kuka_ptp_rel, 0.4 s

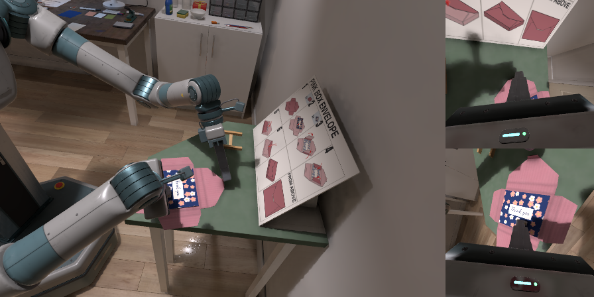R joints 57 17 -47 87 -103 91 24, 640 19 22, -8 55 -83, 49 -70 -51, 0. L joints 54 17 -32 86 -138 91 58, 791 114 50, 44 -30 -84, 28 -85 45, 0. Torso joints 611. Base. Camera 839 -350 611, -11 71 -70, 95 27 12

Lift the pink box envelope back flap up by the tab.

L: PTP_REL {A1 -1.02, A2 0.14, A3 -0.34, A4 -0.87, A5 -0.33, A6 -1.77, A7 -0.70}
L: GRIP(0.1)
